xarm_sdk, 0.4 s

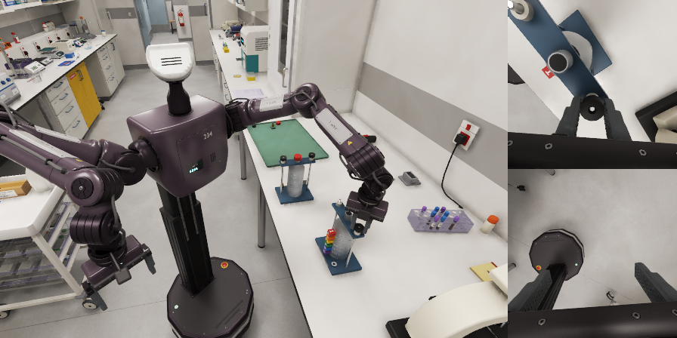R 324 -378 314, 0 0 -100, 0 -100 0, 110. L 628 234 240, -1 0 -100, 97 25 0, 29. Base. Camera 775 -417 901, -56 59 -59, 73 68 -1
right.set_servo_cartesian([323.6, -378.0, 314.3, -180.0, 0.1, 0.0])
right.set_gripper_position(850)
left.set_servo_cartesian([627.8, 233.8, 239.8, -179.8, -0.3, 104.2])
left.set_gripper_position(223)
base.move(0.0, 0.0, 0.0)

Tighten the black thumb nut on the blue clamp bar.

right.set_servo_cartesian([323.6, -378.3, 314.1, -179.9, 0.2, 0.0])
left.set_servo_cartesian([628.4, 232.9, 241.3, -179.9, 0.2, 98.5])
left.set_gripper_position(308)
base.move(0.1, -0.2, 0.0)
